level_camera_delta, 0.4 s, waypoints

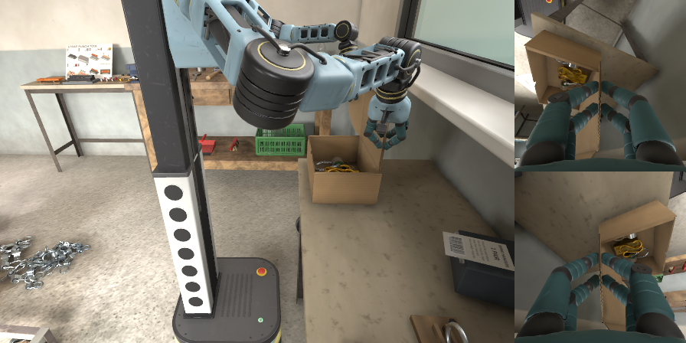R 301 296 671, 20 91 37, -88 0 47, 0, tips 18 -7 131, 19 7 131, -19 9 130, -19 -6 131. L 334 294 1044, 13 91 -39, 95 -1 30, 0, tips 19 6 131, 19 -8 131, -19 -8 131, -19 6 130. Base. Camera 1327, -2 49 87, 100 4 0

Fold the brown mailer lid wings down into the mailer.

R481499516500543500500t500509496i500488494m500488495r500511494 L479500489500457500500t500490495i500512494m500514493r500490496 B500500500
